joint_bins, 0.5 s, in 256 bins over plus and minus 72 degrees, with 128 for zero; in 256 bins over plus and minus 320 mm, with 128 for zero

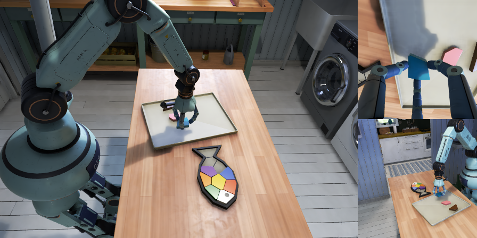R joints -23 33 111 -6 29 -48, 416 181 863, 0 0 -100, 24 97 0, 43, tips 0 -29 147, 26 16 146, -26 14 146. Torso joints 287. Base. Camera 356 -583 1604, 3 73 -69, 100 -2 3

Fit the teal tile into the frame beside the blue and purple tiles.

145 131 117 119 134 94 51 128 128 128 129 128 128 128 129 128 128 128 128 128
